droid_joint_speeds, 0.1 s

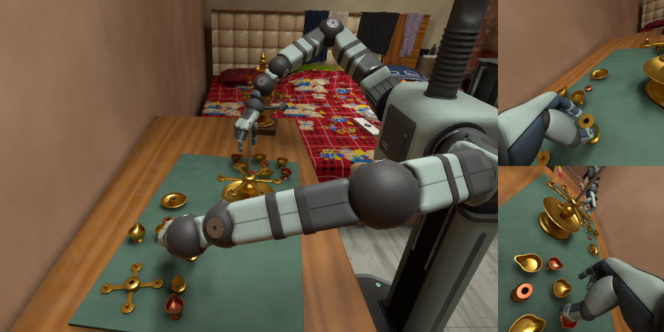R joints 144 47 24 112 20 -18 -74, 493 -218 100, -1 -1 -100, 65 76 -1, 35, tips 13 7 105, 13 72 106, 5 37 63, -8 34 56. L joints 105 34 43 62 5 -44 -47, 623 181 54, -26 -43 -86, -85 53 -1, 7, tips 12 -25 104, 13 -52 105, 6 -37 54, -8 -35 49. Torso joints 618. Base. Camera 508 693 547, -2 -87 -50, -100 1 2

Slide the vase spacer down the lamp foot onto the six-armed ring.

[0.00, 0.00, 0.00, 0.00, 0.00, 0.00, 0.00, 0.57, 0.000, 0.000, 0.000, 0.000, 0.000, 0.000, 0.000, 0.000, 0.000, 0.000, 0.000, 0.000, 0.00, 0.00, 0.00, -0.01, 0.00, -0.01, 0.00, 1.00, 0.010, -0.006, 0.000, 0.005, 0.010, -0.004, 0.000, 0.000, 0.000, 0.000, -0.002, -0.012, 0.000, 0.000, 0.000, 0.00]
